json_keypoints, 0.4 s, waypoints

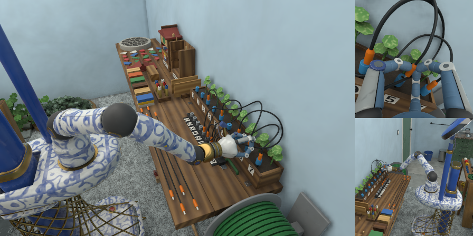R 744 -229 152, 100 -1 -3, -1 -100 5, 6, tips 0 -13 131, 7 8 132, -3 8 131. Base. Camera 278 -726 750, 24 76 -61, 95 -32 -3
{"arm": {"points": [623.8, -228.0, 155.6, 743.8, -215.8, 151.4, 743.7, -241.7, 152.5], "thumb": [0.0, -13.0, 130.7], "index": [7.5, 7.9, 131.7], "middle": [-3.4, 8.3, 131.3]}, "base": [0.0, 0.0, 0.000]}

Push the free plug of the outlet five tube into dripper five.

{"arm": {"points": [628.8, -223.0, 159.8, 748.8, -203.9, 155.3, 748.6, -243.6, 157.1], "thumb": [0.0, 9.9, 112.5], "index": [-19.3, -11.0, 99.4], "middle": [19.4, -10.8, 99.0]}, "base": [0.1, -0.2, 0.000]}
